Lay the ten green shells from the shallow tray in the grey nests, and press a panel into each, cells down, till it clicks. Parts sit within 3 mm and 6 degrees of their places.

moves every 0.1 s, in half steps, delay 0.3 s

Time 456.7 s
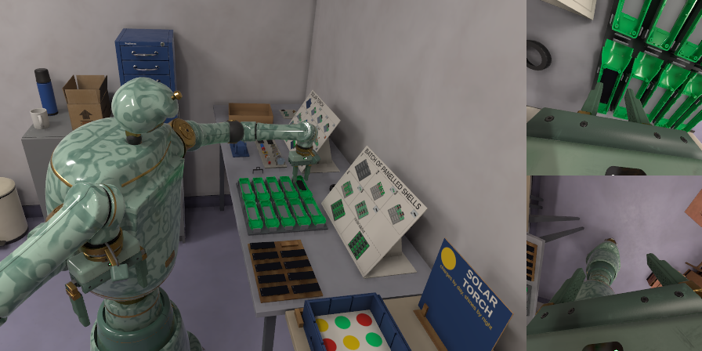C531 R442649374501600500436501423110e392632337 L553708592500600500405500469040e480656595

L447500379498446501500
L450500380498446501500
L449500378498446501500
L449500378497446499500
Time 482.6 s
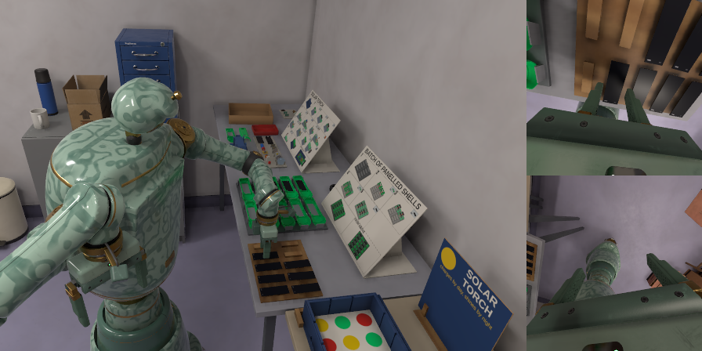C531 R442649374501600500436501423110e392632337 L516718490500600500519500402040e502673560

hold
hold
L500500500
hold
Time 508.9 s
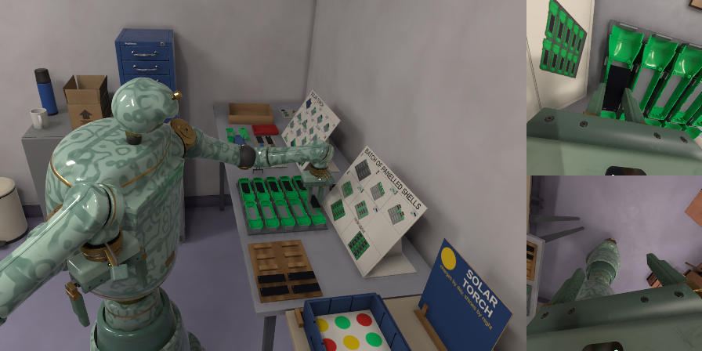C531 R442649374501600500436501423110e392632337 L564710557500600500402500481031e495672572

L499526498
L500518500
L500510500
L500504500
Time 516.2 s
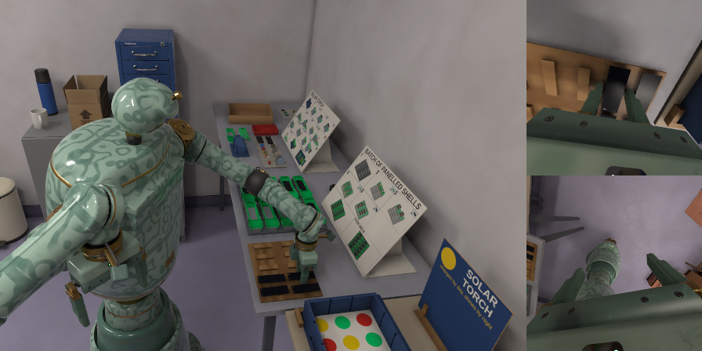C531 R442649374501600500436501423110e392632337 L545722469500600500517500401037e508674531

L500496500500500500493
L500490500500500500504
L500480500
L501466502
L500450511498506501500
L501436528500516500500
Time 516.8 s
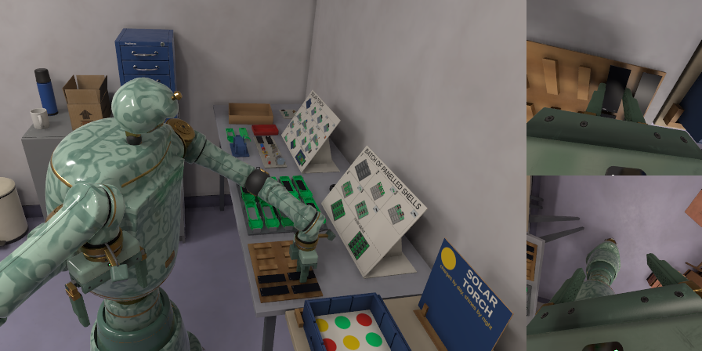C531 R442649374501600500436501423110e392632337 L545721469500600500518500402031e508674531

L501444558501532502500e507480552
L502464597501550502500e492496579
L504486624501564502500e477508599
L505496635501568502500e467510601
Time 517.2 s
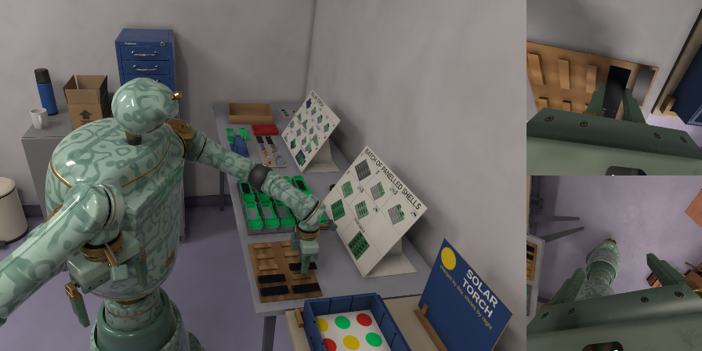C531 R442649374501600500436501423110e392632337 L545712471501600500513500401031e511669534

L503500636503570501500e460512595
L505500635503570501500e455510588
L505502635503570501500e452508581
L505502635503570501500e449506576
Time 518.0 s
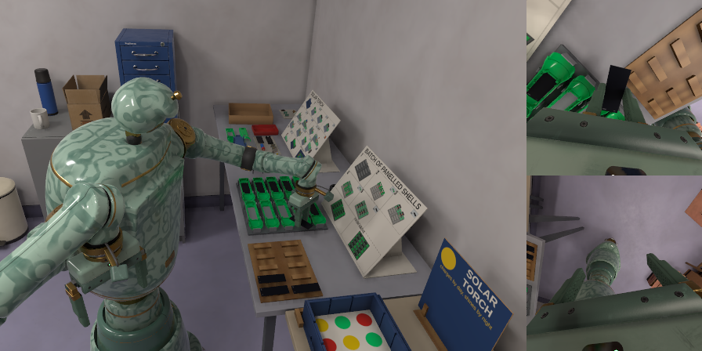C531 R442649374501600500436501423110e391632337 L548707521500600499429500430031e497671570

L501512575503540501500e475508517
L501514549502526499500e482512508
L501514528502514499500
L500510511
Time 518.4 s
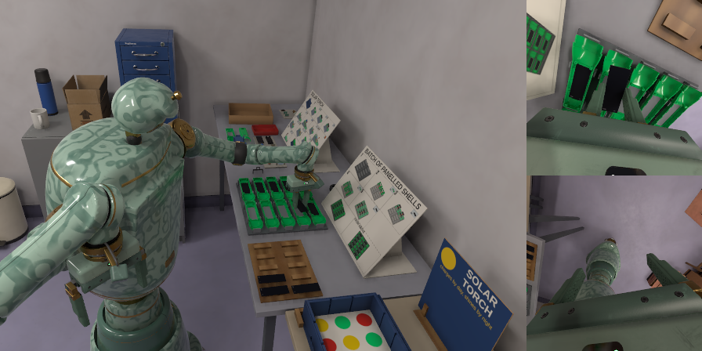C531 R442648374501600500436501423110e391632337 L549708546500600499405499468031e488673580

hold
hold
hold
hold
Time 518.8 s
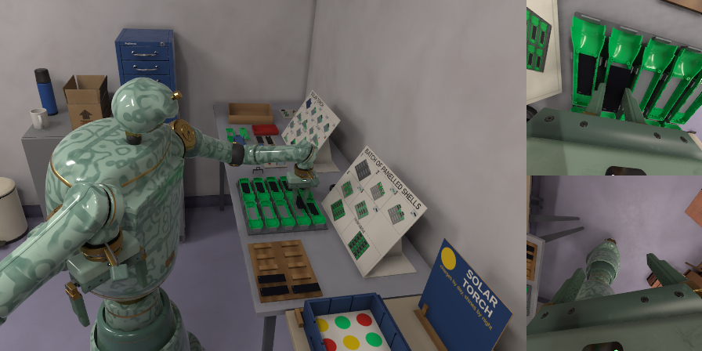C531 R442649374501600500436501423110e392632337 L549710553500600500402500481031e485675581

L498514501
L498526501
L499526503
L499518503
L498510501
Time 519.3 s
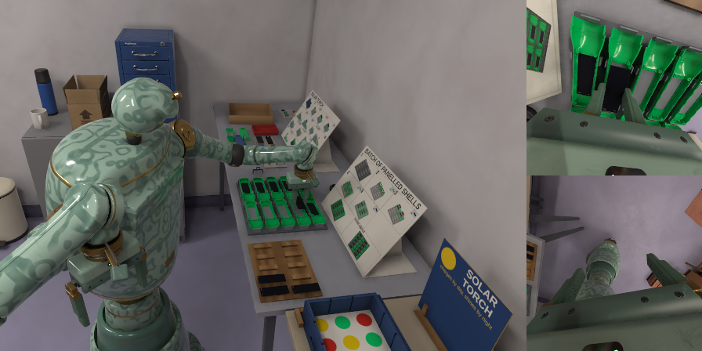C531 R442649374501600500436501423110e392632337 L549711553500600500402500480031e485675581

L500506500
hold
hold
hold
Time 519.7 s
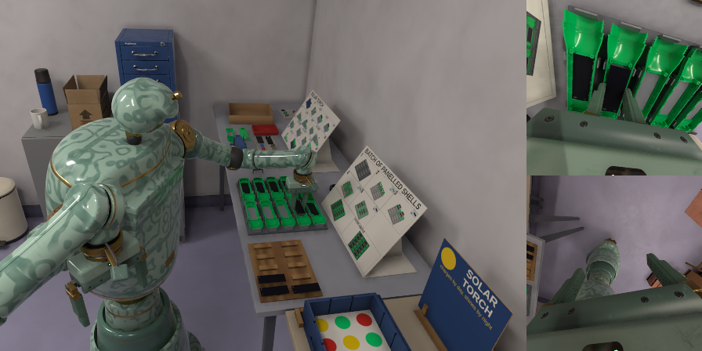C531 R442649374501600500436501423110e392632337 L549716554500600500402500480031e484678580

L500498500500498500510
L500496500500498500506
hold
hold
hold
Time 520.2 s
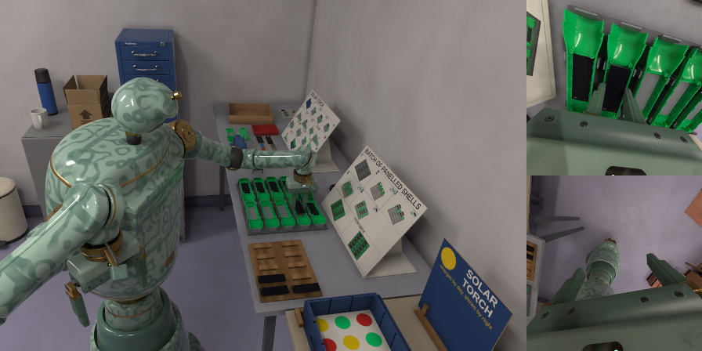C531 R442649374501600500436501423110e392632337 L549716554500600500402500480040e484678580

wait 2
L497498499500502500463
hold
L499506498
L500516500
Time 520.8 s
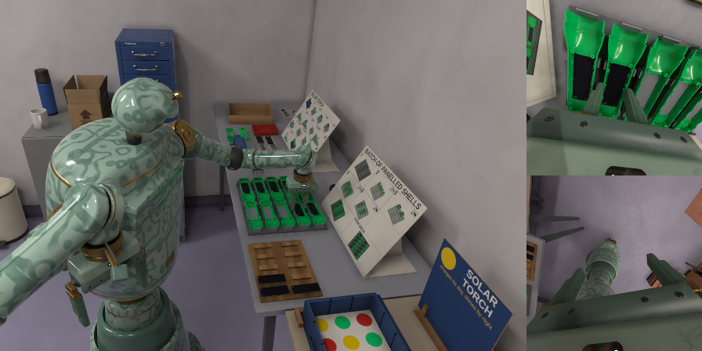C531 R442649374501600500436501423110e392632337 L549716554500600500402500480037e484678580

L500522500
L498520501
L497518499
L498522501e493518490
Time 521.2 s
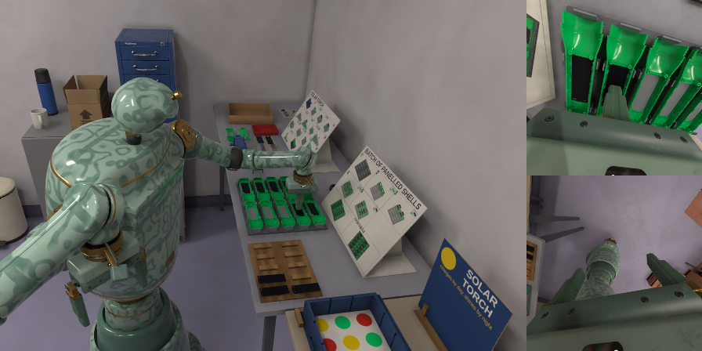C531 R442649374501600500436501423110e392632337 L549717553500600500402500481000e484679579

hold
L498516501
L498490501
L498466501
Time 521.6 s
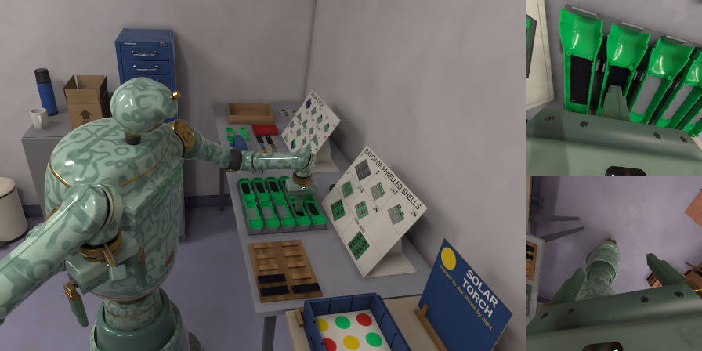C531 R441649374501600500436501423110e391632337 L549718553501600500402501480000e483680578

L500462500
L497480499
hold
hold
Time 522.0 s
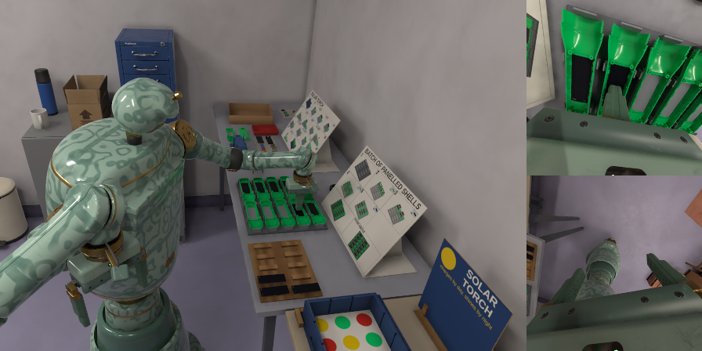C531 R442649374501600500436501423110e392632337 L549716554500600500402500480000e484678580

L500490500500500500540
L498478496500498500500
L493474479499490498500
L487478458499480498500
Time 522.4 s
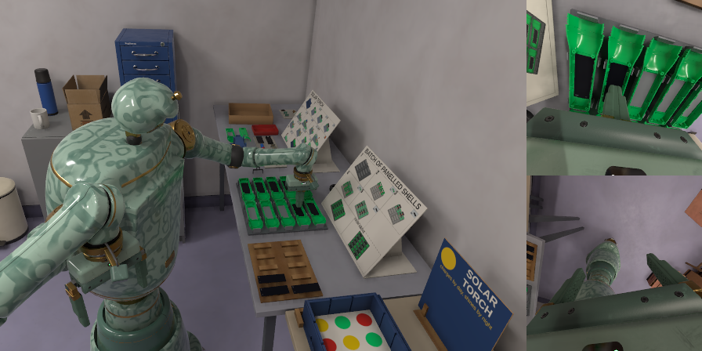C531 R442649374501600500436501423110e392632337 L549713553500600500402500480000e484677581

L478486433500468500500e513490495
L473490416500458500500e521492487
L466496395498448501500e527494478
L464498383498440501500e535494470
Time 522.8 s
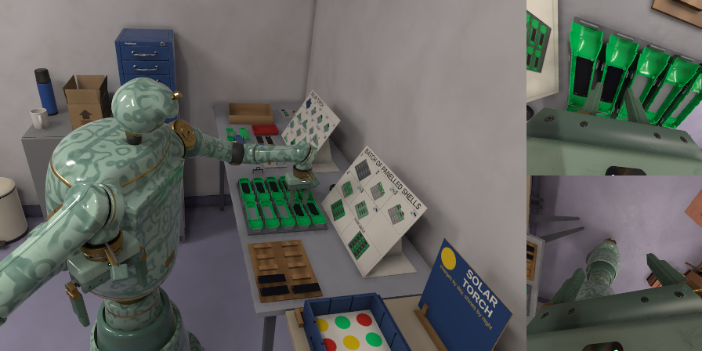C531 R442649374501600500436501423110e392632337 L547709549501600500404501473040e486673582

L461500376498438501500e541496459
L460500374498438501500e545496448
L460498374498438501500e548494439
L460498374497438499500e548494430
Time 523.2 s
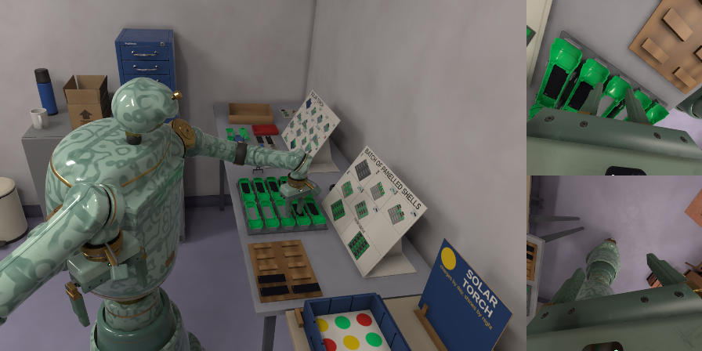C531 R442649374501600500436501423110e392632337 L541708529500600500419500441040e491672578

L460498374497438499500e548494423
L460498374497438499500e546492413
L460498374498438501500e541488407
L461500377498440501500e533488404
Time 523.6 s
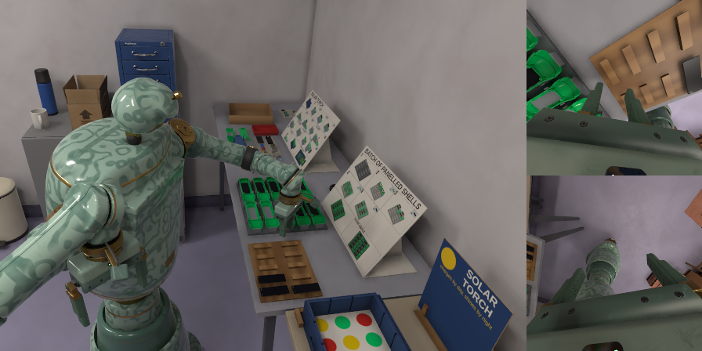C531 R442649374501600500436501423110e392632337 L532708503500600501453501412040e501671565

L466508395497448499500e522496413
L473516416497458499500e510506431
L485522448498474501500
L493522473498486501500
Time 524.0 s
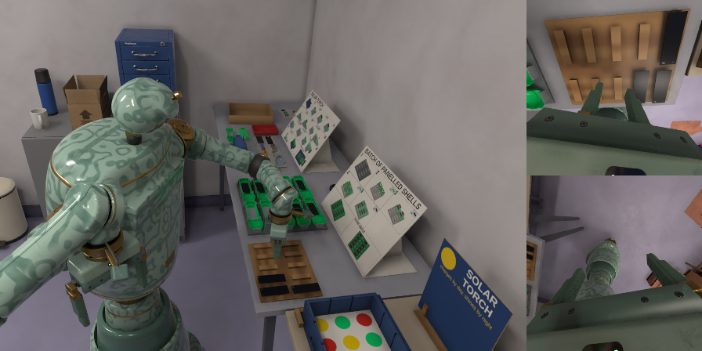C531 R442649374501600500436501423110e392632337 L524708477500600501495501400040e509668546

L496516491
L497508497
hold
L500500500
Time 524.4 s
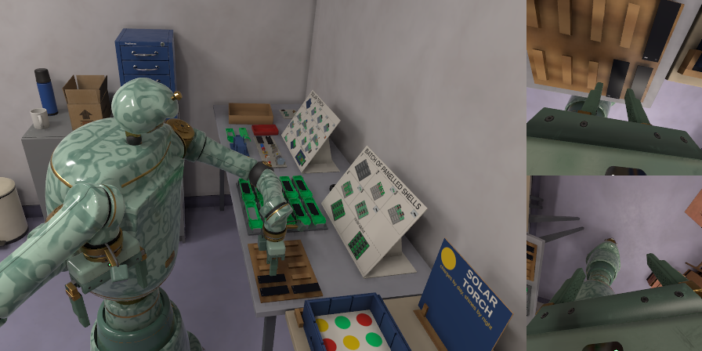C531 R442649374501600500436501423110e392632337 L520712465500600501516501401040e510669536

hold
L500500500
L500502500
L504512498
L506524500
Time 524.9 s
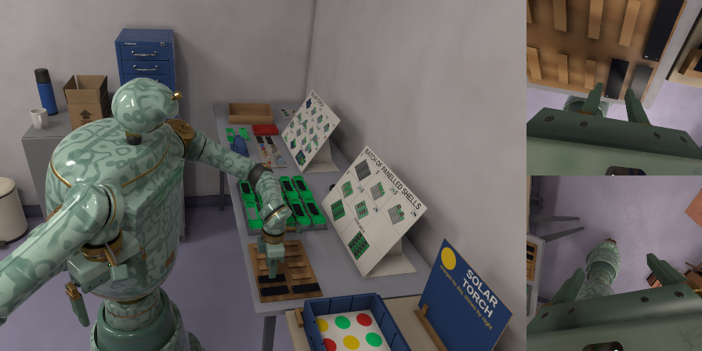C531 R442649374501600500436501423110e392632337 L520713465500600500517500401040e510671535

L506530500
L504530500
L503524501
L500518500
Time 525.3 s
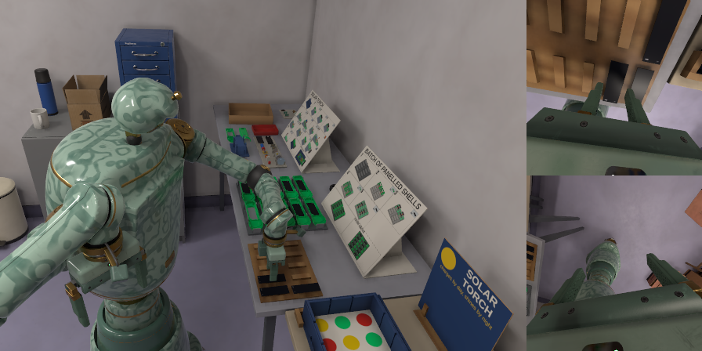C531 R442649374501600500436501423110e392632337 L521717465500600500517500401040e509672535

L498510501
L498506501
hold
L500500500
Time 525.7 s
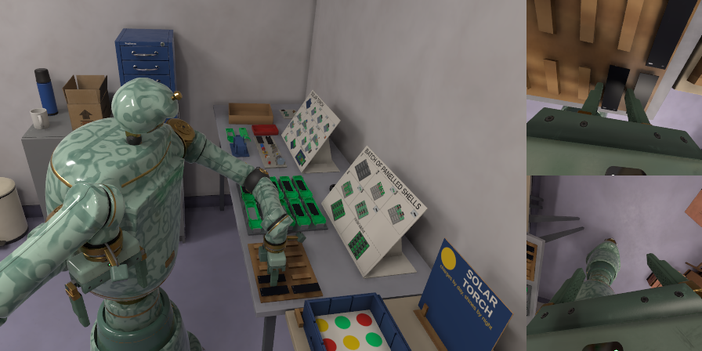C531 R442649374501600500436501423110e392632337 L521722464500600500517500401040e507676535

hold
hold
L500500500500500500487
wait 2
L498498501
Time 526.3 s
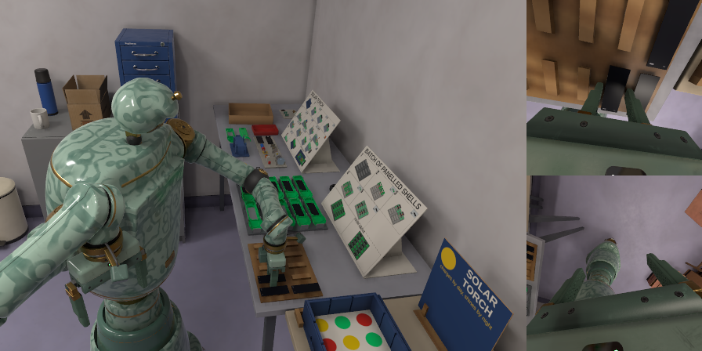C531 R442649374501600500436501423110e392632337 L521722464500600500517500401040e507676535

L498496501500500500493
L498490501500500500504
L500480500e503494501
L500464500
L500450511500504500500
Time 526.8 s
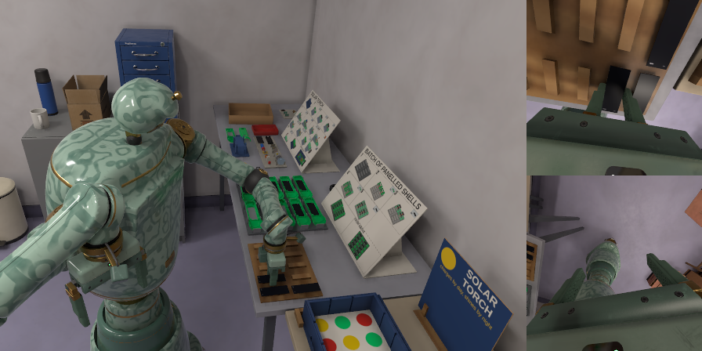C531 R442649374501600500436501423110e392632337 L521722464500600500517500401031e507676535

L504438531500514500500
L509444563500532500500
L514466600500552500500e488490590
L517486627501564502500e468510609
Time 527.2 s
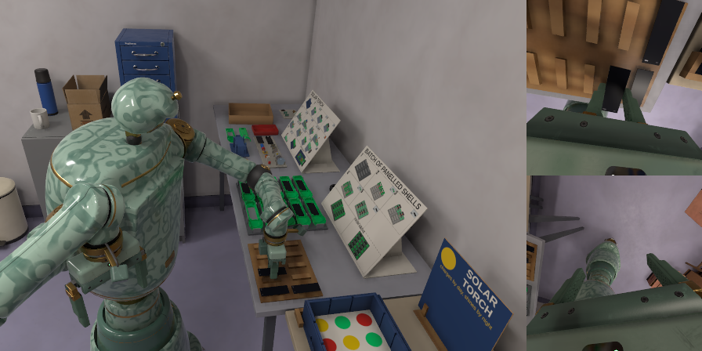C531 R442649374501600500436501423110e392632337 L521714466500600500515500401031e509672536

L519498637503570501500e455514610
L519500637503570501500e447508605
L516502636503570501500e440506599
L517502638502570499500e435502593
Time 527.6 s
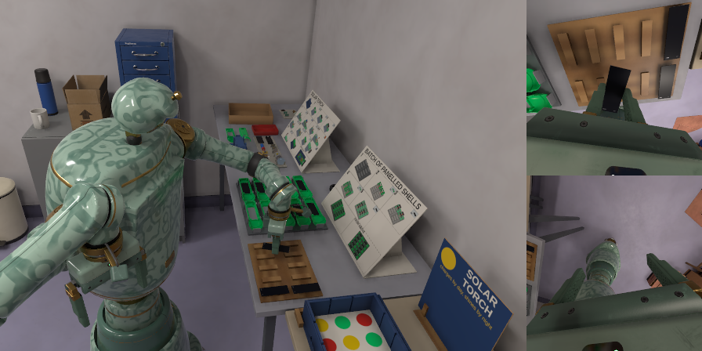C531 R442649374501600500436501423110e392632337 L525707487500600499477499403031e507669553

L519502637504570498500e434500584
L519500637504570498500e433496574
L519500637503570501500e432494566
L517502627503564501500e439494552
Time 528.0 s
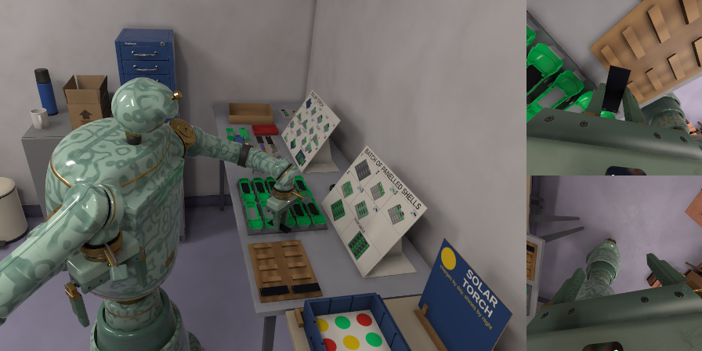C531 R442649374501600500436501423110e391632337 L529707515500600498433499426031e495671574

L513506607502554499500
L510512580504540498500
L507516552503526501500
L504514529503514501500
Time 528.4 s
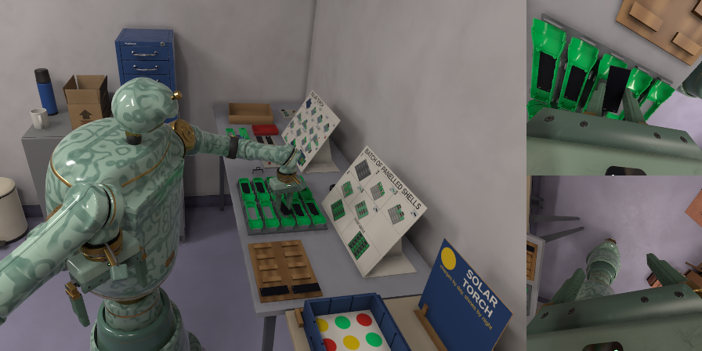C531 R442648374501600500436501423110e391632337 L533707541500600499407499465031e482670587

L500510511502506499500
hold
hold
hold
